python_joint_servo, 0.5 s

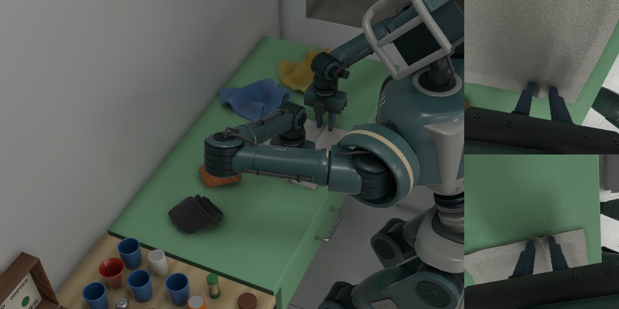R joints 75 38 -89 112 -104 87 -26, 397 -123 796, 0 -1 -100, -98 -17 0, 25. L joints 94 31 -112 119 84 -71 9, 352 92 796, -1 0 -100, -98 -18 1, 27. Torso joints 318. Base. Camera -479 1181 2174, 51 -52 -68, -77 -63 -8
right.servo_j([1.310, 0.665, -1.559, 1.955, -1.817, 1.516, -0.449])
right.gripper.move(0.025)
left.servo_j([1.642, 0.541, -1.958, 2.071, 1.462, -1.238, 0.149])
left.gripper.move(0.027)
torso.move(0.318)
base.move(0.000, 0.000, 0.000)

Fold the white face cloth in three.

right.servo_j([1.307, 0.665, -1.561, 1.953, -1.820, 1.513, -0.450])
right.gripper.move(0.019)
left.servo_j([1.639, 0.541, -1.961, 2.072, 1.454, -1.235, 0.153])
left.gripper.move(0.022)
